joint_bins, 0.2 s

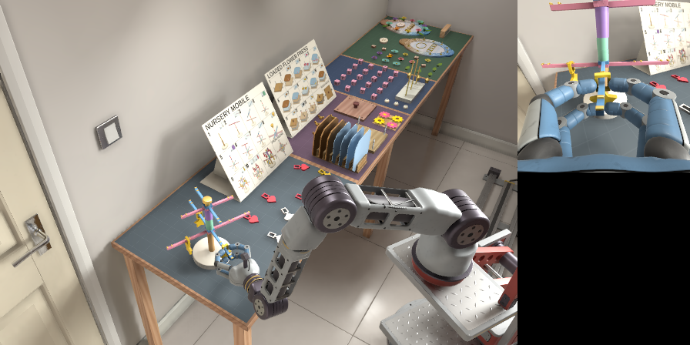R joints 11 63 102 74 -79 76, 819 -354 896, 12 -99 -11, -99 -12 -1, 15, tips 18 -16 130, 18 15 132, -18 8 128, -18 -8 128. Torso joints 441. Base. Camera 1164 559 2047, -34 -68 -64, -89 45 0

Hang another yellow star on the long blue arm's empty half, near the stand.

133 129 125 124 130 126 1 128 127 129 128 128 128 128 128 128 128 128 128 128 128 128 128
